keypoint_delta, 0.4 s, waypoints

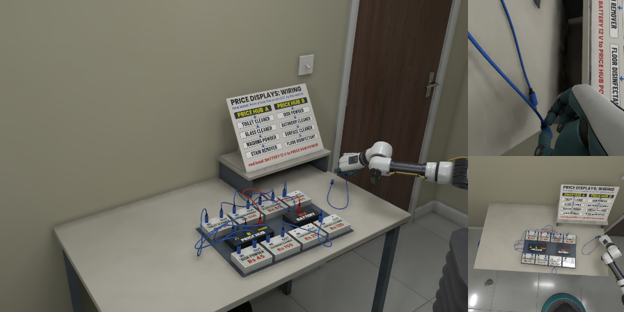R 484 857 1675, 9 76 64, -99 0 14, 1, tips 18 34 106, 18 58 108, 6 44 66, -10 41 59, -21 40 53. Base. Camera 899, 1 42 91, 100 -2 0

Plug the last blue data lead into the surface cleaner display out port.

R499493500496501501505501499t501505498i501495498m500501497r499502498l500501499 B500500500
